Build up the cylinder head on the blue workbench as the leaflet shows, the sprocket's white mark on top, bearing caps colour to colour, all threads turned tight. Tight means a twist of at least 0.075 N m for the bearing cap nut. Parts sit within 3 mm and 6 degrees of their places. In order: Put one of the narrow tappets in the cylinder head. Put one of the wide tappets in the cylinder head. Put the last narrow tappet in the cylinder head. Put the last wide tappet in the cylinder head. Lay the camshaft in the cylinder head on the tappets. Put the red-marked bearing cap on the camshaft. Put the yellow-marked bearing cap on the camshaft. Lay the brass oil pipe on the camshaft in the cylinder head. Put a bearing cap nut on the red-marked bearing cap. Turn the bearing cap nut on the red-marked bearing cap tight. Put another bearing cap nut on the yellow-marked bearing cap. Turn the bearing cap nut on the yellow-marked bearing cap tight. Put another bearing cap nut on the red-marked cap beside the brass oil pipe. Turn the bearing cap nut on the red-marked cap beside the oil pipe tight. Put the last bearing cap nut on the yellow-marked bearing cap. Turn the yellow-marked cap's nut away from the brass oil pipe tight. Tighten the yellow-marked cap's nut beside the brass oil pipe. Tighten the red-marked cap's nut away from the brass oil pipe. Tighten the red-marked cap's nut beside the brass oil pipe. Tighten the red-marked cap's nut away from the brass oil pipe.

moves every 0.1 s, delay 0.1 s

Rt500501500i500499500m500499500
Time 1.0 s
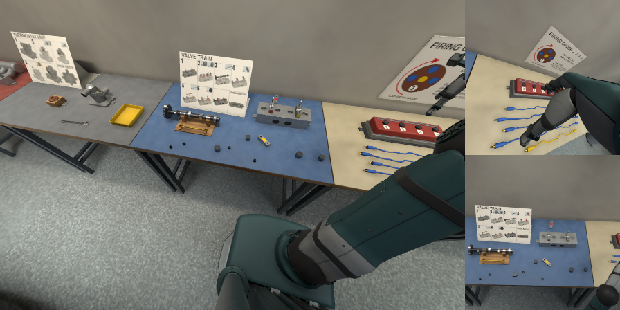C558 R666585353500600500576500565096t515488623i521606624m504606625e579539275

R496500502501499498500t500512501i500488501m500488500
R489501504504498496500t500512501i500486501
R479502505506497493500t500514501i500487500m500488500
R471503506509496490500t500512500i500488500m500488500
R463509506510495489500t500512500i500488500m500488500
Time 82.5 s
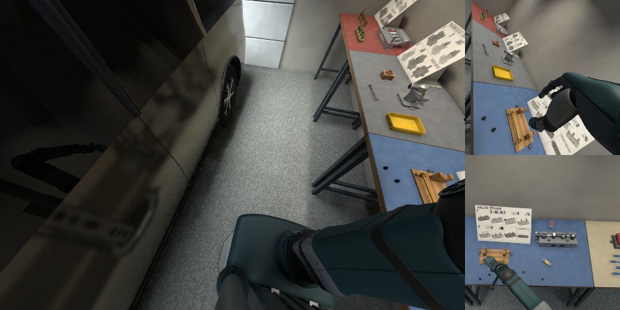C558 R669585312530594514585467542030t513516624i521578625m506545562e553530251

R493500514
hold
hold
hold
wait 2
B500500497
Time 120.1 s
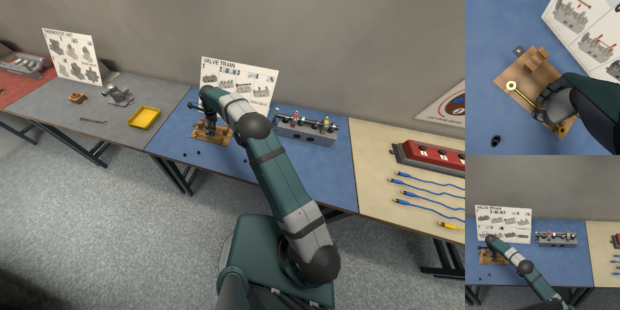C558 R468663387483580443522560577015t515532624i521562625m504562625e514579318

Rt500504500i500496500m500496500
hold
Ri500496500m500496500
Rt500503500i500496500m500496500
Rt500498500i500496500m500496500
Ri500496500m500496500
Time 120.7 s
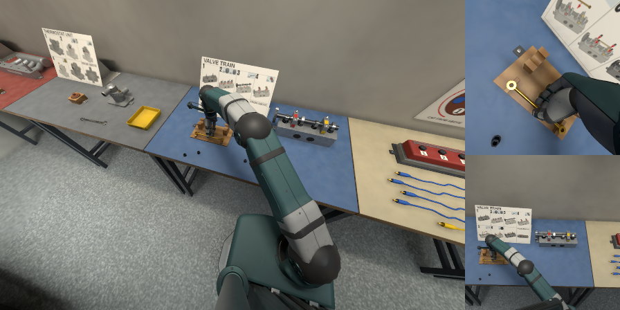C558 R468663387483580443522560577007t515535624i521557625m504557625e514579318

Ri500495500m500495500
Ri500495500
Rt500506499i500498499m500500499
Rt501513497i499496497m500499498
Rt501517495i499493496m500498498
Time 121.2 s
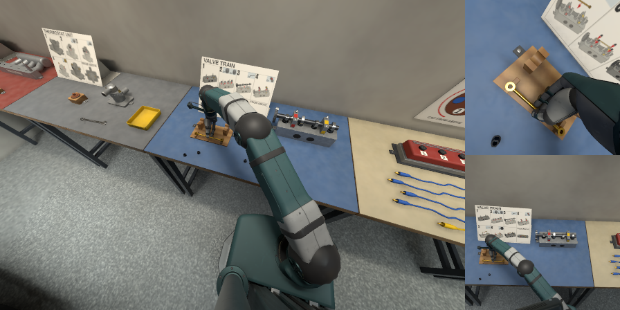C558 R468663387483580443522560577004t515533624i521552625m504552625e514579318

hold
Rt501510497i500495498
Rt500504499i500498500m500498500
hold
Ri500498499m500499500
hold
R500497499
R501488500
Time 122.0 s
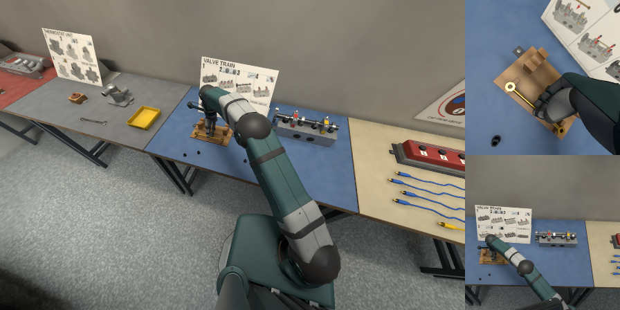C558 R468663387483580443522560577001t515536624i521552624m504552625e514579318

R509480501500501500500t501505499m500498499
R521474502500503500500t501504499i500498500m500499500
R534472503500503500500t501504499i500497500
R534477504500502500500t500501501i500499501m500500501
R519489503
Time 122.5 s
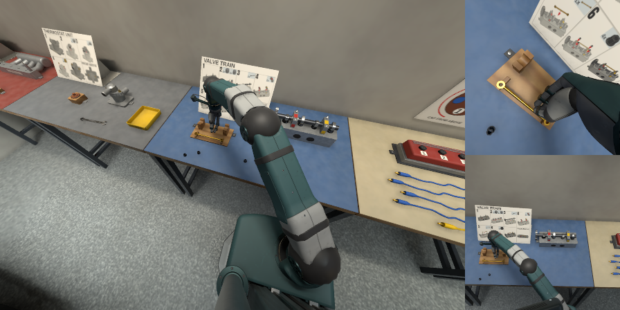C558 R476653388481580443525560576000t515540623i521551625m504551624e519572316

Rt500502501
R500501500t500502500i500498500m500499500
Rt501508497i499494498m500497499
Rt502514495i499490496m501495498
Rt501511496i499492497m501497499
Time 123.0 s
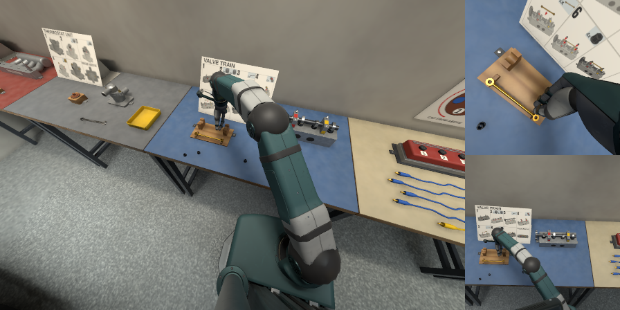C558 R481650388481580443525560576000t515541624i521551626m504550625e521569316

R499498500t501507498i499495498m500499500
R498490500t501501499i500501499m500504500
R492487499t500494500i501510501m500509501
R481495498500499500500t500490500i501513501m500512501
R473506497i500510500
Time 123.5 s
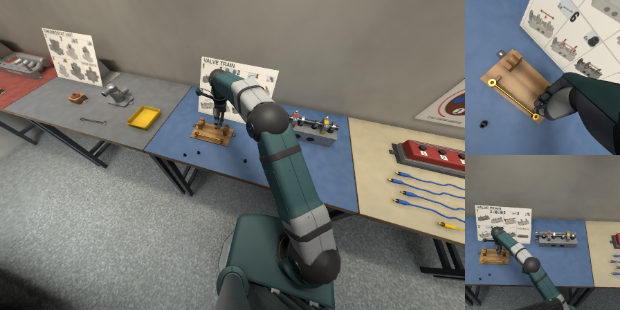C558 R479647388481580443525560576000t515541624i522553625m504552625e521569315

R474513497m500505500
R481515498i499500499
R489516499
R496514499
R499508499
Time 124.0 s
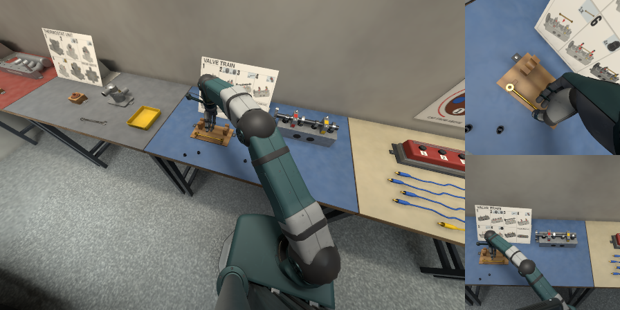C558 R468653387481580443525560576015t515532624i521562625m504562626e515575317

R500502500500500500500
hold
hold
R500505499500501500500
R500509499500502500500
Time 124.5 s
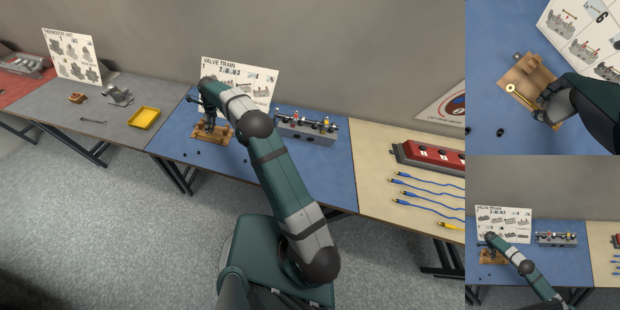C558 R468655387481580443525560576015t515532624i521562625m504562626e515576317

R500513499
R500514498
R499513497
R499510496
R499507496500499500500
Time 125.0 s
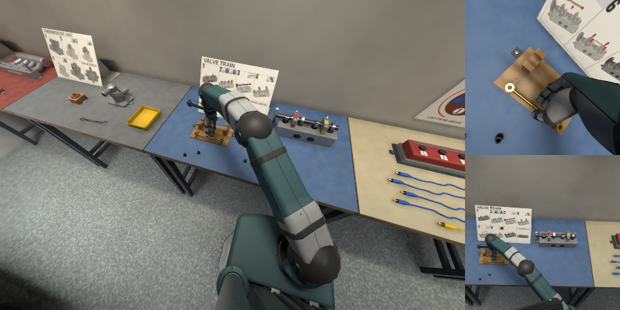C558 R468661386480580443526560576015t515532624i521562625m504562626e514578317

R499504497
hold
hold
hold
Rt500504501i500496501m500495500
hold
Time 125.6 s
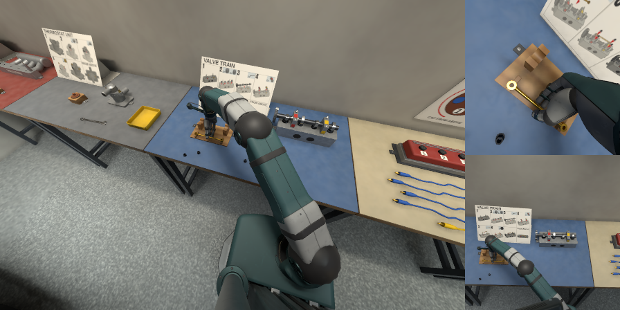C558 R467663385481580443525560576015t515532624i521562625m504561626e514577317

Rt500505500i500495500m500494500
Rt500506500i500493500m500494500
Rt500506500i500493500m500497500
Rt500502499i500497499m500498499
Rt501508497i499495497m500497498
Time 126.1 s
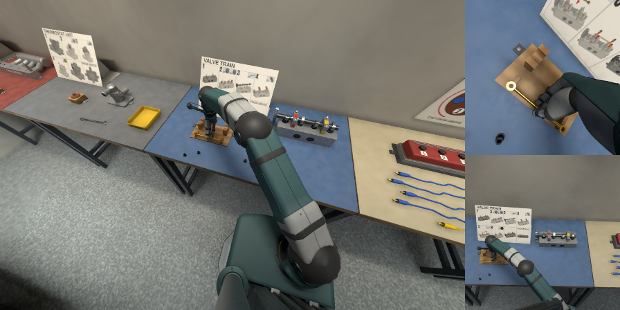C558 R467663385481580443525560576004t515536626i521555627m504555627e514577317

Rt502514494i499492495m500495497
Rt503518493i499491495m500494497
Rt502517494
hold
hold
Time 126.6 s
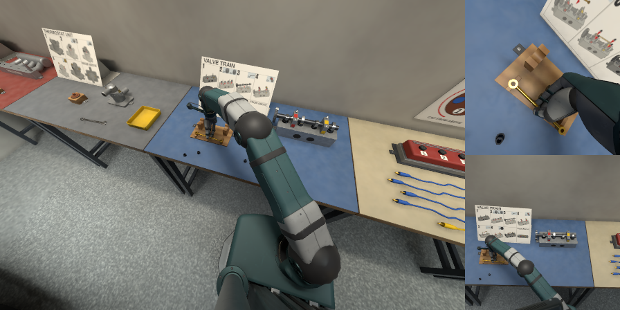C558 R467663385481580443525560576002t515538624i521555625m504555625e514577317

R501491500
R505482500500501500500
R516475502500502500500
R528473504500503500500
R539472505500503500500
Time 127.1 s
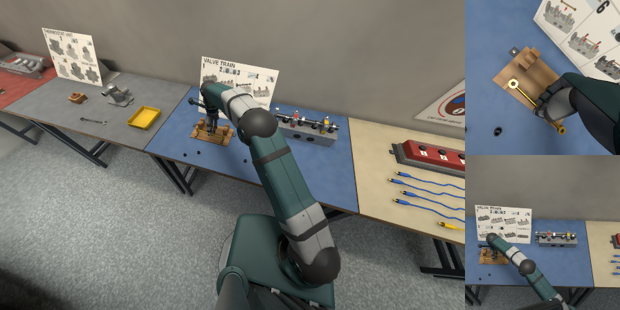C558 R472656386480580443527560575002t515538624i521555625m504555625e516574316

R546474505500502500500
R550477506
R552479506
R552481507
R552483506500498500500
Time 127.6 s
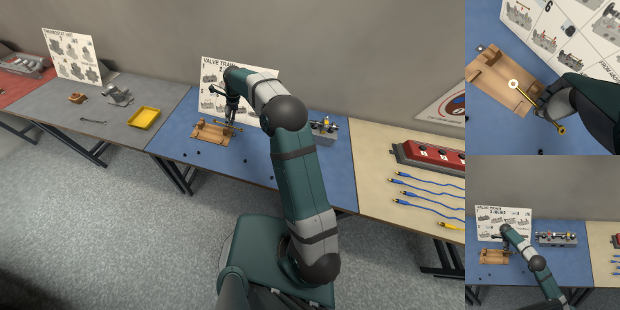C558 R497643389478580444529560575002t515538624i521555625m504555625e528562313

R552484507500497500500
R552484507500496500500t500515495
R552485507501496500500
R553486506501496500500
R553487506501495500500
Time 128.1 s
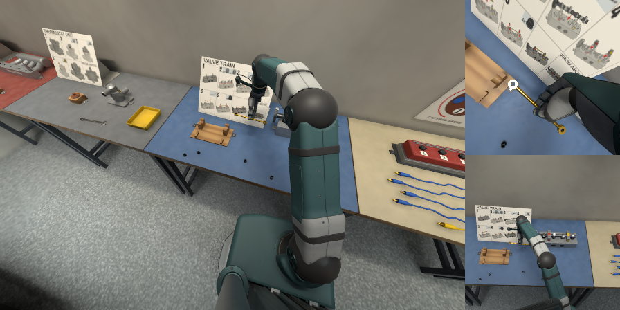C558 R524635392481581444525559577002t514538624i521555625m504555625e541558312

R553488507500495500500
R553489507500495500500
R553489507501496500500
R554490506501496500500
R554491507500497500500
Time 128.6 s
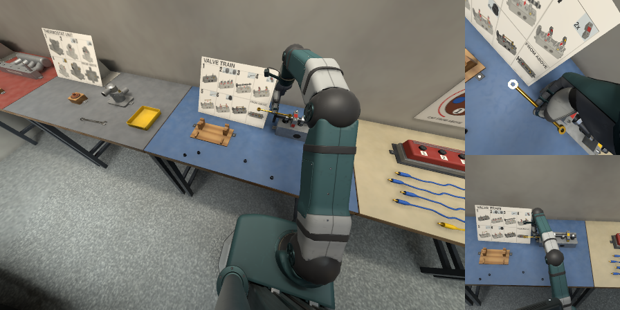C558 R553629396486582444518558579002t514538624i521555625m504555626e552558313

R554493507500498500500
R554494507
R555495506
R554498506500500500500
R553502507501502500500
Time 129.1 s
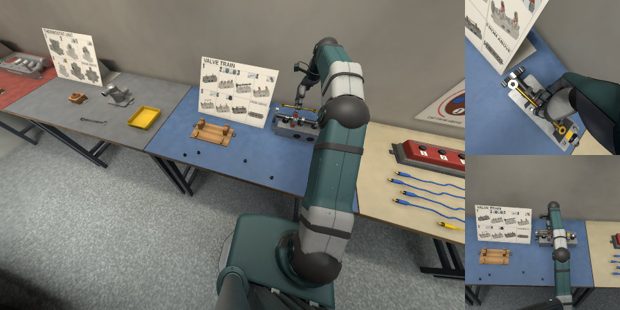C558 R582625400488582444517558580002t514538624i521555625m504555626e565566318

R549506506501504500500
R537513504499503500500
R523517503498502501500
R511513503498501501500
R503507500498501501500e507540512
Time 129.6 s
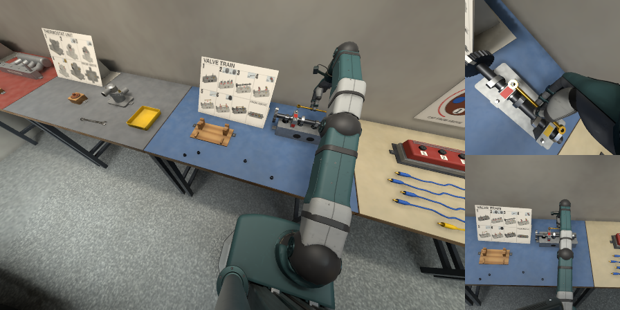C558 R601631402485581443521559578002t514538624i521555625m504555626e576585325

Re503528508
R499501499499500500500
hold
hold
hold
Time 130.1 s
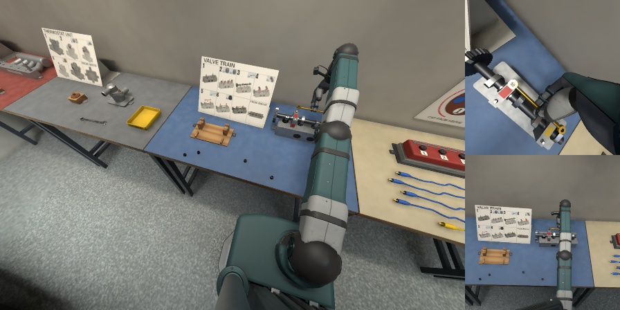C558 R601631402485580442521560577002t514538624i521555625m504555625e578595328

hold
hold
hold
Re500504501
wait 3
R499500499
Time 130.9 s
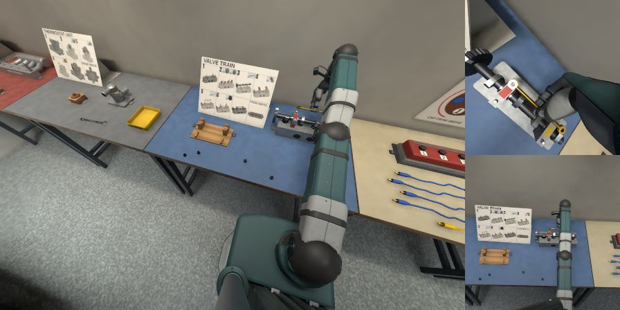C558 R601632402485580442520560577002t514538624i521555625m504555625e578597328

B501500500
R499500499
R500500498 B502500500
B502500500
R500500499
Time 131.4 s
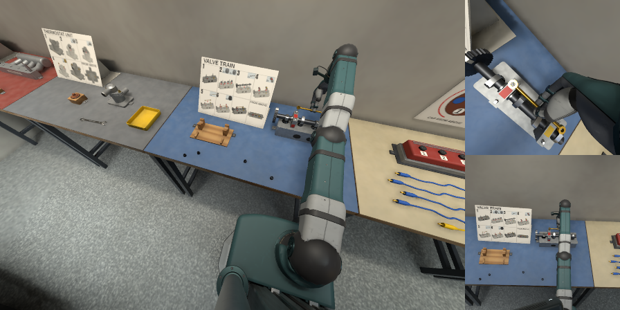C558 R601632402485580442521560577002t514538624i521555625m504555625e578602329

hold
hold
hold
hold
R500498500
R500492500e500492500
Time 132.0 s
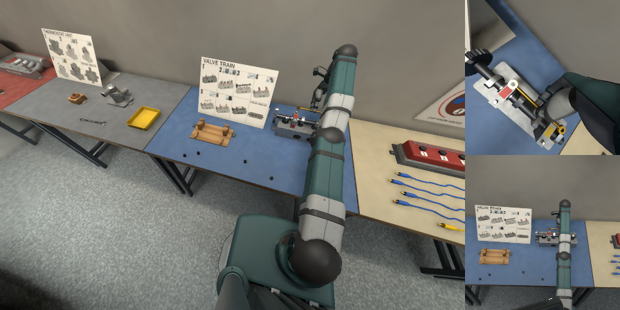C558 R601632401485580442520560577002t514538624i521555625m504555625e578603329

R500484500e500486500
R500477500e500478500
R500473500e500469499
R500471500e499465498
R500474500e500470499
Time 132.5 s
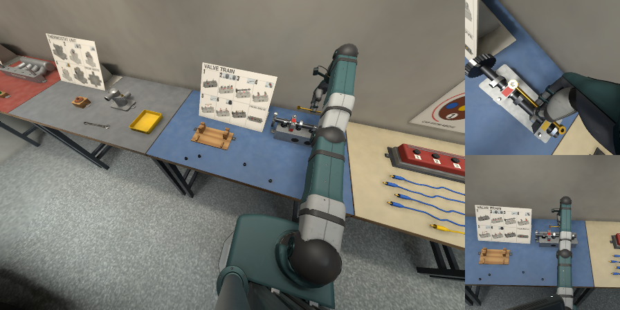C558 R601631401485580442520560577002t514538624i521555625m504555625e578602329

R500477500e500477500
R500477500e500478500
R500477500e500478500
R500481500e501485501
R500489500e501495502
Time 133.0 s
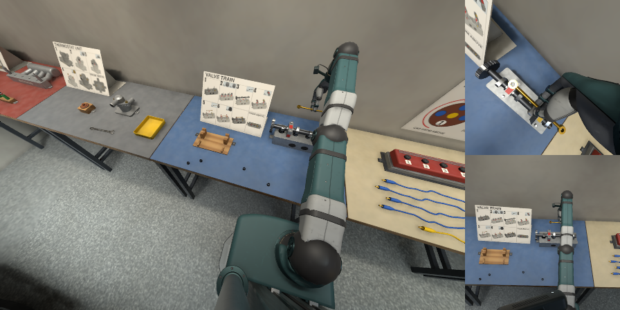C558 R601630401485580442520560577002t514538624i521555625m504555625e578600329

hold
hold
hold
hold
hold
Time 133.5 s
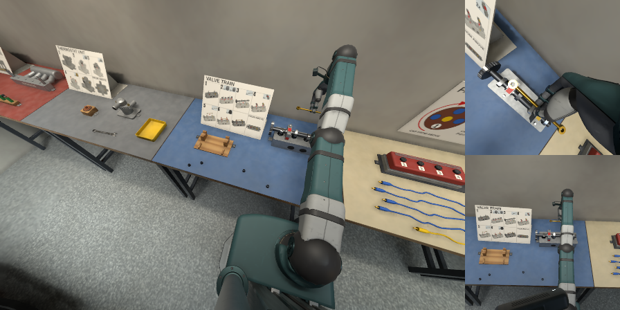C558 R601632401485580442520560577002t514538624i521555625m504555625e578603329

R501500500
R501504501
R501512503
R502521505499500500500e499485498
R502528505e498474497
R501531502499500500500e498476496
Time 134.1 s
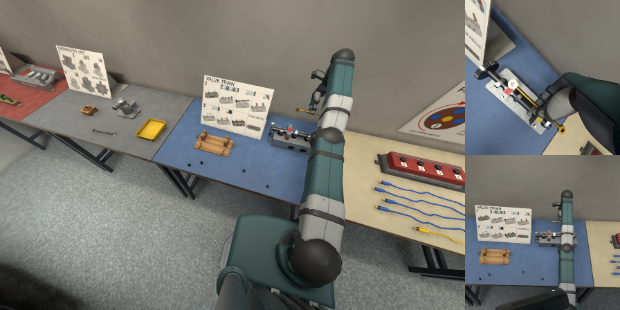C558 R601637403484579441520561577002t514538624i521555625m504555626e578601329

R500533499499500500500
R499530497
R499522496500500500500
R499512497
hold
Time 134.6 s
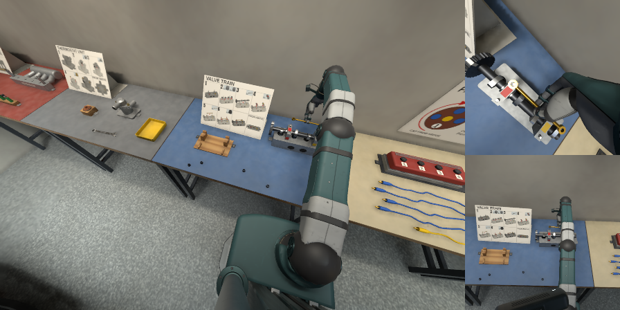C558 R601652402484578440520563575002t514538624i521555625m504555625e577591327

hold
hold
Rt500516494
R500501500
R500504499499500500500
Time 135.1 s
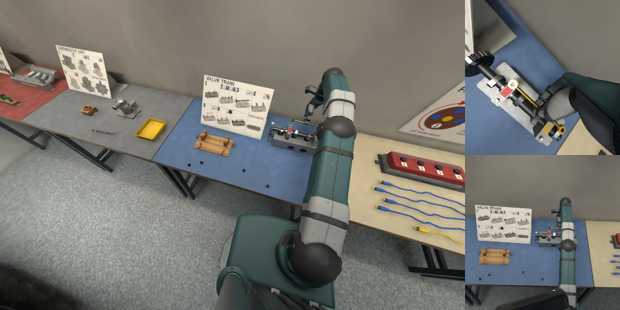C558 R601654402484578440520562576002t514538624i521555625m504555626e577590327

R500505499
R500506500499500500500
R500506500
R500506500
R500505500
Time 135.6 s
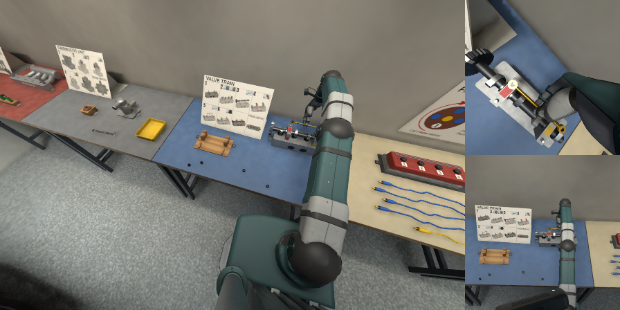C558 R601657401483577439520563575002t514538624i521555625m504555626e578592327

R500505500
R500505500
R500506500
R500506500
R500506500
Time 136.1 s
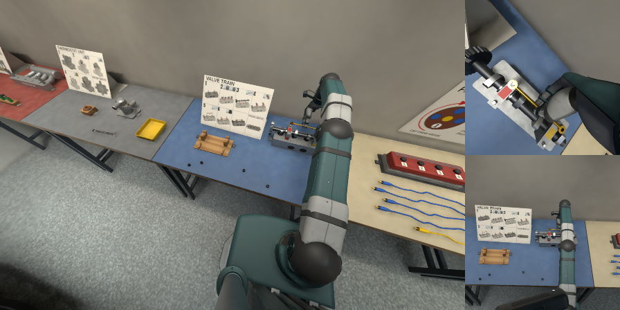C558 R601660402484577439520563575002t514538624i521555625m504555626e578593327

R500506500
R500506500
R500506500
R500505500
R500505500
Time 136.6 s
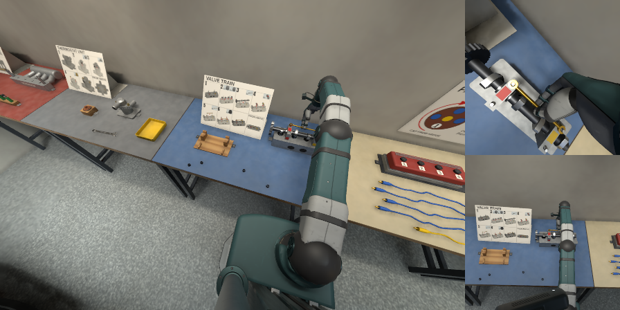C558 R601663402483577439520563575002t514538624i521555625m504555626e578594328

hold
hold
R500500500
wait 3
Rt501514495i500492497m501496498
Rt500506498i500497499m500498499
Rt500499500i500501500m500501500
Rt500497500i500503500m500503500
Rt500496500i500505500m500505500
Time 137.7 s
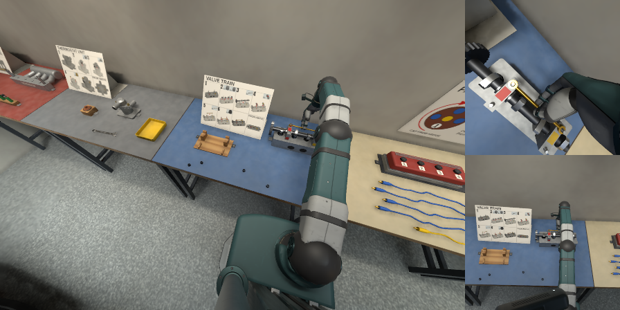C558 R601664402483577439520563575005t514536624i521556626m504556626e578595328

Rt500492500i500509500m500509500
Rt501494500i500507500m500507500
Rt501497500m500504500
hold
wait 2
R500494500
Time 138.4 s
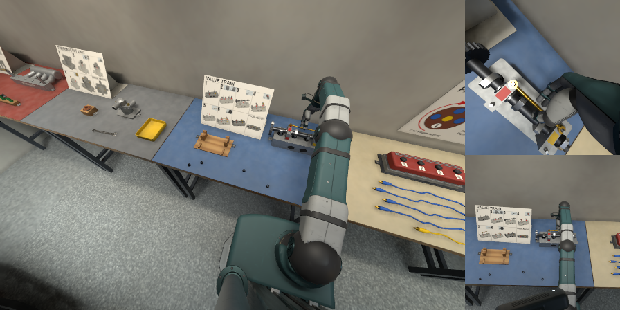C558 R601664402484577439520563575020t515529624i521564625m504565626e578595328

R501486500
R501477500
R500471499
R500469499501500500500
R500470500
